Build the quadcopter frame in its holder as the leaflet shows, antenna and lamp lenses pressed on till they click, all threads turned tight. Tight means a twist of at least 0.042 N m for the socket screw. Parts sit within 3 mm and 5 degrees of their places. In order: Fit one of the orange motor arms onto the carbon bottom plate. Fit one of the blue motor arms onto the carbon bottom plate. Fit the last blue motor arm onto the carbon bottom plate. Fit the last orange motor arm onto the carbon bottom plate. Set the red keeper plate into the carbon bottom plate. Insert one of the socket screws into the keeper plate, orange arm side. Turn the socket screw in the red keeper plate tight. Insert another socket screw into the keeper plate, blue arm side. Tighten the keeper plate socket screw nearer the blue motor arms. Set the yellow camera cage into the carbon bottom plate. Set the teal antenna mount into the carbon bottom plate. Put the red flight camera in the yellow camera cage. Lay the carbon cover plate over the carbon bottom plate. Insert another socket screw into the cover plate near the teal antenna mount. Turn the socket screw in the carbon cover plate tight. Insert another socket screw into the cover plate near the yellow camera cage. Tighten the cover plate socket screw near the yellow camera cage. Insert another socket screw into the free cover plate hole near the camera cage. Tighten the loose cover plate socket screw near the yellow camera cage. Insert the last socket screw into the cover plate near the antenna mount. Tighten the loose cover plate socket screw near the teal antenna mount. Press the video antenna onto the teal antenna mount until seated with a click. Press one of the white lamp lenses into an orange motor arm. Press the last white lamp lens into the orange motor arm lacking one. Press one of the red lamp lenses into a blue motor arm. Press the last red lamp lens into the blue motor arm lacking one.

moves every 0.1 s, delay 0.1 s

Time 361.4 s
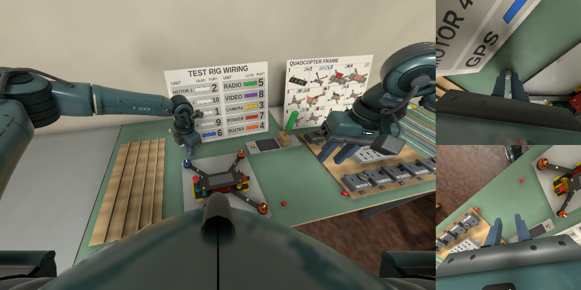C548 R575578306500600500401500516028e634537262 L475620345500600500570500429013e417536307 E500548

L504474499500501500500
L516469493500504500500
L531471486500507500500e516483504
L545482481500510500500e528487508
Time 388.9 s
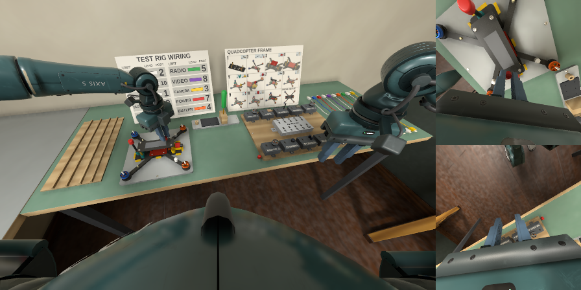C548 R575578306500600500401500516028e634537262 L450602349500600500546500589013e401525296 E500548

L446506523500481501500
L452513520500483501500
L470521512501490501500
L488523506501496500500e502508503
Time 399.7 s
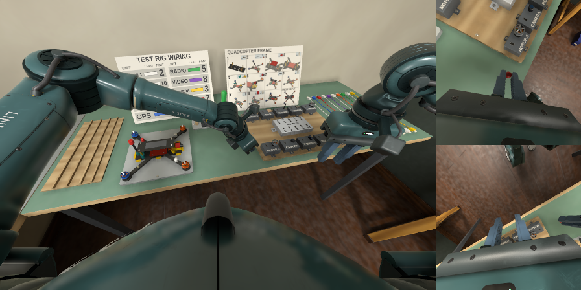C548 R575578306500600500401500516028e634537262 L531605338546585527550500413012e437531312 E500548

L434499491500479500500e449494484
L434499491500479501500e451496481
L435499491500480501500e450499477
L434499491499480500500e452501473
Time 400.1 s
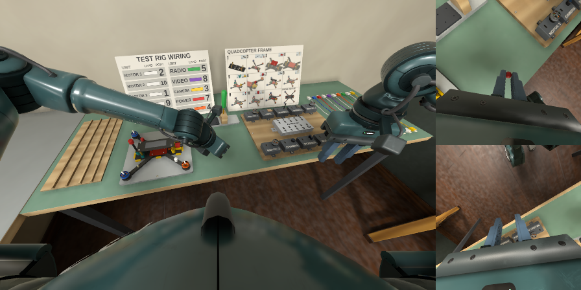C548 R575578306500600500401500516028e634537262 L504604334537584539573500431012e415528305 E500548

L434499491499479500500e452502469
L433499491500479500500e454504464
L434500490500480501500e456507460
L433499490500480501500e458505455
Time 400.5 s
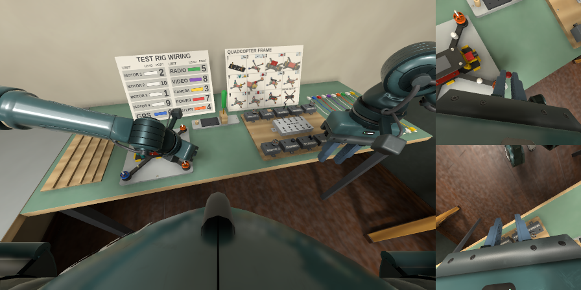C548 R575578306500600500401500516028e634537262 L478603330524584548589500455012e395529292 E500548

L434499490500479501500
L434499490500479500500
L435500490499480500500
L439505490499481500500
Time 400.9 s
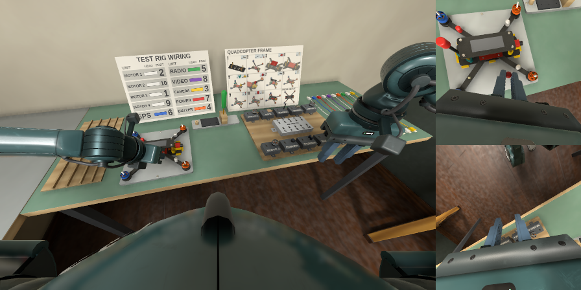C548 R575578306500600500401500516028e634537262 L451602326509584553598500483012e378532272 E500548

L448512491500484501500
L467520494500490501500
L486523498
L497517500500499500500
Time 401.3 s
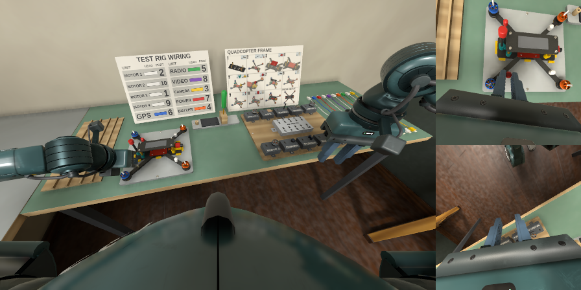C548 R575578306500600500401500516028e634537262 L430607323498585553600500504012e371539253 E500548

hold
hold
hold
hold
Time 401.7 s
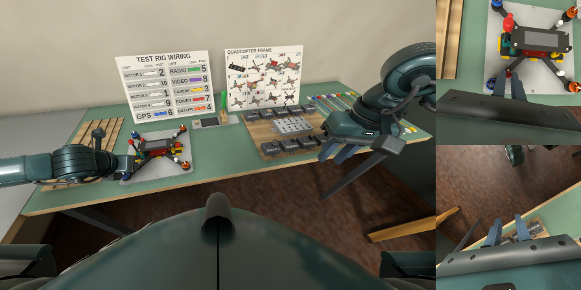C548 R575578306500600500401500516028e634537262 L429611322497585553600500505012e371540254 E500548

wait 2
L500501501
L500503503
L500504504
L500504504
L499504504
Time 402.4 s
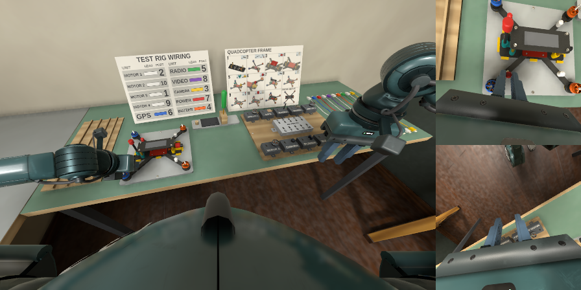C548 R575578306500600500401500516028e634537262 L429612323497585553600500505012e372540255 E500548

L499505504
L500505504
L500505503
L500505502e500504502
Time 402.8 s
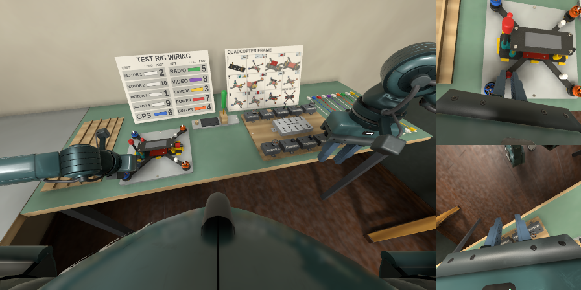C548 R575578306500600500401500516028e634537262 L429614325497585553600500505012e372540257 E500548

L500505501e500505501
L500505500e500504501
Re501500500 L500505500e500503501
hold
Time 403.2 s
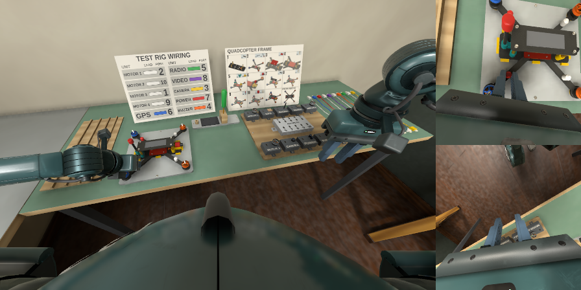C548 R575577306500600500401500516028e634537262 L429615326497585553600500505012e372540258 E500548

hold
L500500500
hold
L500500500500500500500
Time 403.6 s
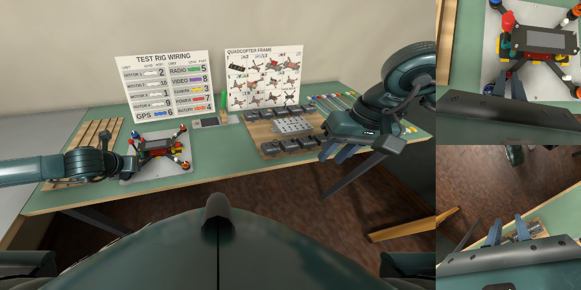C548 R575578306500600500401500516028e634538262 L429616326497584554600500505012e372541258 E500548

R500499500
hold
hold
L500503500
L500505500
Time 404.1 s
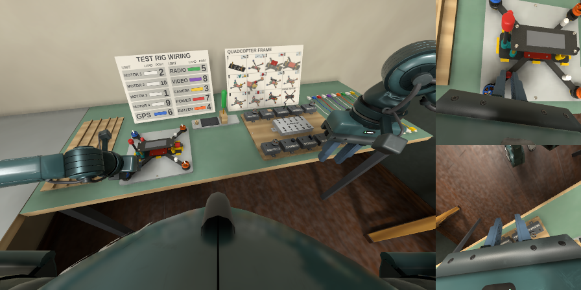C548 R575578306500600500401500516028e634538262 L429616326497584554600500505012e372541257 E500548

L500507500
L500509500
L500510500
L500511500
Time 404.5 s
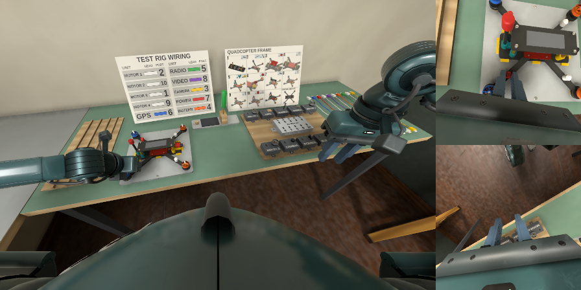C548 R575578306500600500401500516028e634538263 L429616326497583555600500505012e372542258 E500548

hold
L500512500
L500511500
hold
L500508500
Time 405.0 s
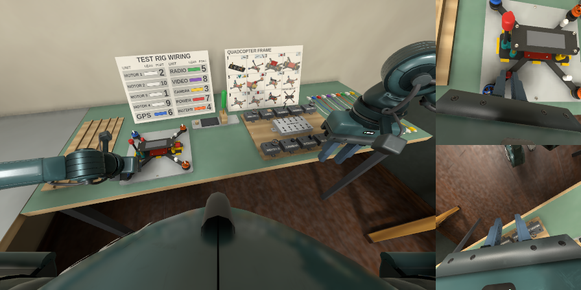C548 R575578306500600500401500516028e634538263 L429616326497583556600500506012e372542258 E500548

L500505500
L500502500
L500499500
hold
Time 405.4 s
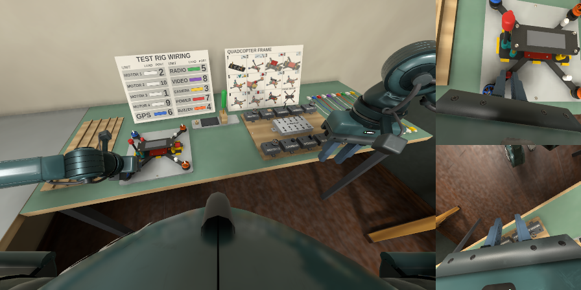C548 R575578306500600500401500516028e634538262 L429616326497584554600500505012e372542257 E500548

hold
R500500500
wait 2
L500499500500500500510
L500499499500500500509
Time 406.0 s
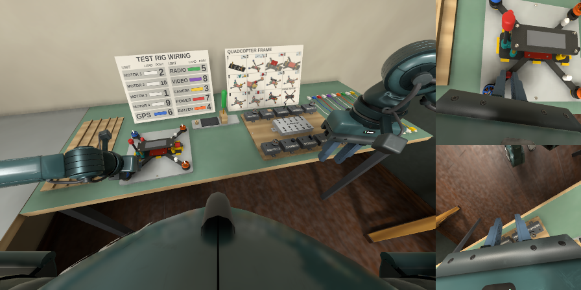C548 R575578306500600500401500516028e634538262 L429616326497584554600500505013e372541257 E500548

L500500499
hold
L500497500
L500492500
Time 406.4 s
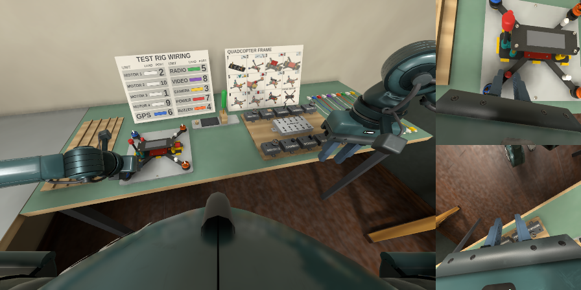C548 R575578306500600500401500516028e634538262 L429615325497584554600500505021e372541257 E500548

L500482499498500500500
L501473498495500500500
L502467494488499500538
L504466489479499499500
